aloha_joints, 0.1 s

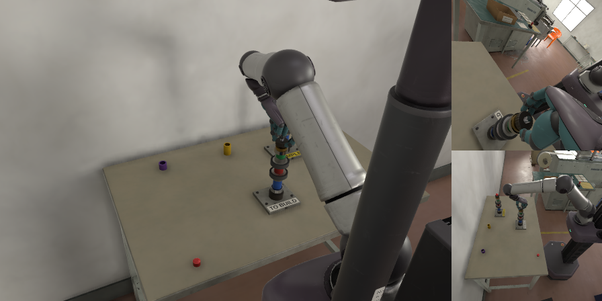R joints -10 52 -26 60 -3 100 140, 566 -96 992, 1 0 -100, -88 -47 -1, 27, tips 8 26 123, 24 66 125, 6 69 125, -10 43 56, -22 42 51. Torso joints 679. Camera -259 401 1605, 77 -29 -57, -35 -94 1
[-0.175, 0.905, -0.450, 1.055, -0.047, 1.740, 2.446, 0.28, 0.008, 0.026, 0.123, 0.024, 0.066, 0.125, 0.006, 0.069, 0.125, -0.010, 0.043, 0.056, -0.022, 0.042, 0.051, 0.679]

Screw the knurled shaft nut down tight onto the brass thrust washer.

[-0.142, 0.941, -0.457, 0.994, 0.044, 1.827, 2.572, 0.13, 0.028, 0.064, 0.106, 0.020, 0.049, 0.119, 0.005, 0.050, 0.117, -0.010, 0.044, 0.056, -0.021, 0.042, 0.051, 0.679]
